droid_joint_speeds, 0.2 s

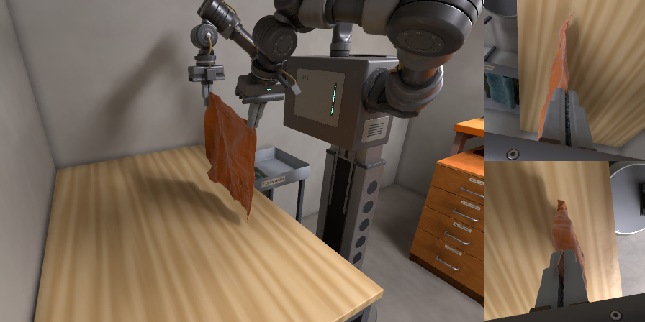R joints 136 27 -112 115 -71 37 86, 451 -187 1141, -1 3 -100, -100 0 1, 2. L joints 120 34 -91 116 -68 30 94, 453 112 1141, 0 -37 -93, 100 0 0, 2. Torso joints 716. Base. Camera 805 686 1320, -45 -80 -39, -87 49 0

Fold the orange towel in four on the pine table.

[0.00, 0.00, 0.00, 0.00, 0.00, 0.00, 0.00, 0.99, 0.00, 0.00, 0.00, 0.00, 0.00, 0.00, 0.00, 1.00, 0.000, 0.000, 0.000, 0.00]
